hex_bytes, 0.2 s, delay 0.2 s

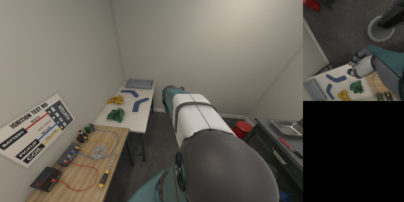R 96 430 545, -15 37 92, 22 92 -33, 11, tips 15 34 124, 24 60 125, 7 60 125. Base. Head -32 37. Camera 899, 0 60 80, 100 0 0

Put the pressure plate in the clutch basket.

800800800800800800E478008008008008008008008008008008009A5800800
